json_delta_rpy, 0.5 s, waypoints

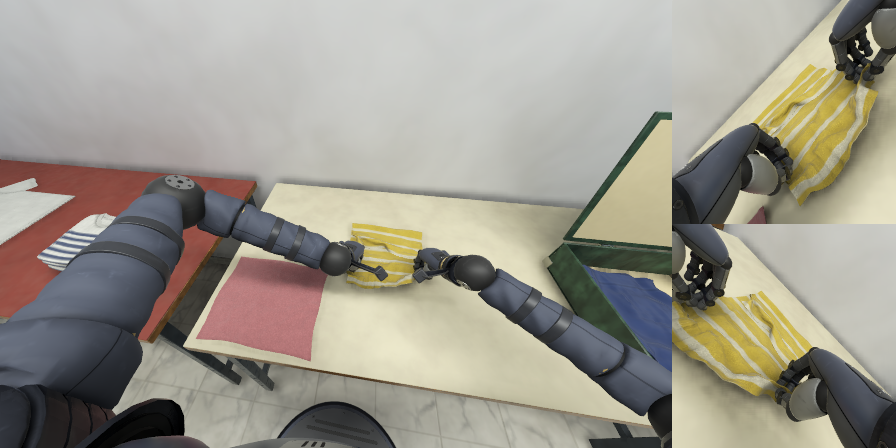R 537 -173 33, 6 2 -100, 96 29 6, 0, tips 16 45 121, 21 59 125, 4 58 124, -13 55 122, -28 57 109. L 526 26 32, 6 -1 -100, -97 23 -7, 0, tips 15 -45 122, 21 -56 125, 4 -53 125, -13 -50 122, -28 -52 110. Base. Head 10 45. Camera 131 14 617, 70 12 -71, 17 -99 0

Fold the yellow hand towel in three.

{"right": {"position": {"x": 0.7, "y": 0.0, "z": 10.4}, "rotation": {"roll": -0.1, "pitch": 0.5, "yaw": 0.0}, "thumb": {"thumb_x": 0.8, "thumb_y": 10.2, "thumb_z": -4.3}, "index": {"index_x": -0.5, "index_y": -9.9, "index_z": -3.4}, "middle": {"middle_x": 0.3, "middle_y": -2.2, "middle_z": -1.1}, "ring": {"ring_x": 0.0, "ring_y": -0.5, "ring_z": -0.5}, "little": {"little_x": 0.0, "little_y": -0.1, "little_z": 0.0}}, "left": {"position": {"x": 1.4, "y": -0.2, "z": 10.8}, "rotation": {"roll": -0.1, "pitch": 0.5, "yaw": 0.0}, "thumb": {"thumb_x": 1.2, "thumb_y": -10.0, "thumb_z": -2.5}, "index": {"index_x": -1.0, "index_y": 9.3, "index_z": -2.3}, "middle": {"middle_x": 0.0, "middle_y": 5.9, "middle_z": -1.1}, "ring": {"ring_x": 0.1, "ring_y": -0.7, "ring_z": -0.1}, "little": {"little_x": 0.2, "little_y": -0.4, "little_z": -0.1}}}
